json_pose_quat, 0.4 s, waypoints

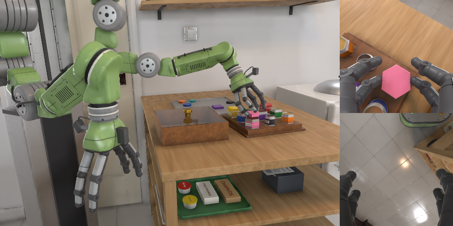R 451 -266 927, 0 0 -100, -1 100 0, 126, tips 18 -74 147, 18 74 147, -18 74 147, -18 -74 147. L 603 374 948, 55 -17 -82, -30 -95 0, 46, tips 18 31 147, 18 -31 147, -18 -32 147, -18 32 146. Base. Camera 830 -648 1226, -49 83 -27, 87 50 -4
{"right": {"position": [0.451, -0.266, 0.927], "rotation": [0.000, 0.005, -1.000, 0.002], "gripper": 0.126, "thumb": [0.018, -0.074, 0.147], "index": [0.018, 0.074, 0.147], "middle": [-0.018, 0.074, 0.147], "ring": [-0.018, -0.074, 0.147]}, "left": {"position": [0.603, 0.374, 0.948], "rotation": [0.045, 0.943, -0.145, 0.297], "gripper": 0.046, "thumb": [0.018, 0.031, 0.147], "index": [0.018, -0.031, 0.147], "middle": [-0.018, -0.032, 0.147], "ring": [-0.018, 0.032, 0.146]}, "base": [0.000, 0.000, 0.000]}

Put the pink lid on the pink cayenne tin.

{"right": {"rotation": [0.001, 0.000, -1.000, 0.000]}, "left": {"position": [0.604, 0.375, 0.936], "rotation": [0.046, 0.943, -0.146, 0.297], "middle": [-0.018, -0.026, 0.146], "ring": [-0.018, 0.028, 0.145]}, "base": [0.000, 0.000, 0.001]}
